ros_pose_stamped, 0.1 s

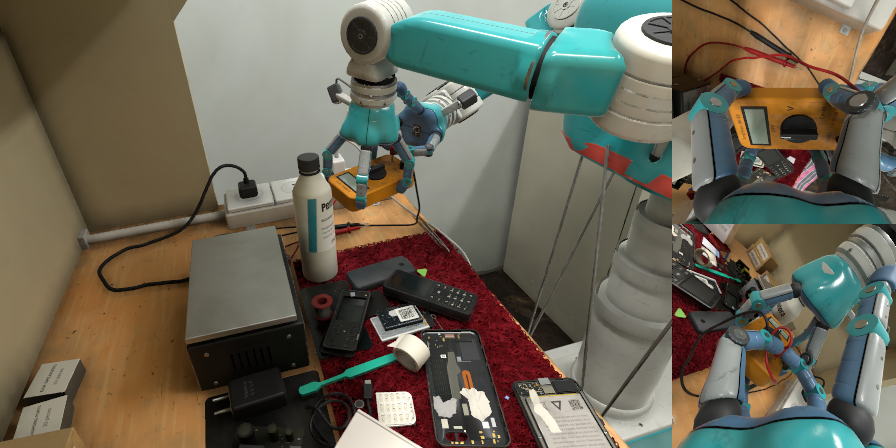R 527 -76 155, 82 56 -9, 57 -80 17, 2, tips 0 -10 111, 95 0 110, 0 5 111, -75 0 122. L 574 -50 121, 5 -13 -99, -45 -89 9, 93, tips 0 54 123, 53 0 123, 0 -52 123, -50 0 123. Camera 752 512 411, -18 -83 -52, -96 26 -7
right_pose: {position: {x: 0.5274, y: -0.0757, z: 0.1553}, orientation: {x: -0.685, y: -0.278, z: -0.658, w: 0.143}}
right_gripper: {position: 0.0017}
right_thumb: {thumb_x: 0.0000, thumb_y: -0.0097, thumb_z: 0.1105}
right_index: {index_x: 0.0948, index_y: 0.0000, index_z: 0.1098}
right_middle: {middle_x: 0.0000, middle_y: 0.0054, middle_z: 0.1109}
right_ring: {ring_x: -0.0750, ring_y: 0.0000, ring_z: 0.1218}
left_pose: {position: {x: 0.5744, y: -0.0502, z: 0.1213}, orientation: {x: 0.971, y: -0.228, z: 0.041, w: 0.057}}
left_gripper: {position: 0.0933}
left_thumb: {thumb_x: 0.0000, thumb_y: 0.0545, thumb_z: 0.1225}
left_index: {index_x: 0.0528, index_y: 0.0000, index_z: 0.1234}
left_middle: {middle_x: 0.0000, middle_y: -0.0522, middle_z: 0.1231}
left_ring: {ring_x: -0.0504, ring_y: 0.0000, ring_z: 0.1232}

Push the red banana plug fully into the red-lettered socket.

right_pose: {position: {x: 0.5285, y: -0.0760, z: 0.1558}, orientation: {x: -0.685, y: -0.272, z: -0.663, w: 0.131}}
right_gripper: {position: 0.0000}
right_thumb: {thumb_x: 0.0000, thumb_y: 0.0057, thumb_z: 0.0966}
right_index: {index_x: 0.0981, index_y: 0.0000, index_z: 0.1071}
right_middle: {middle_x: 0.0000, middle_y: -0.0181, middle_z: 0.0866}
right_ring: {ring_x: -0.0751, ring_y: 0.0000, ring_z: 0.1218}
left_pose: {position: {x: 0.5726, y: -0.0512, z: 0.1226}, orientation: {x: 0.970, y: -0.233, z: 0.041, w: 0.058}}
left_gripper: {position: 0.0783}
left_thumb: {thumb_x: 0.0000, thumb_y: 0.0186, thumb_z: 0.1155}
left_index: {index_x: 0.0049, index_y: 0.0000, index_z: 0.1094}
left_middle: {middle_x: 0.0000, middle_y: -0.0039, middle_z: 0.1077}
left_ring: {ring_x: -0.0018, ring_y: 0.0000, ring_z: 0.1058}
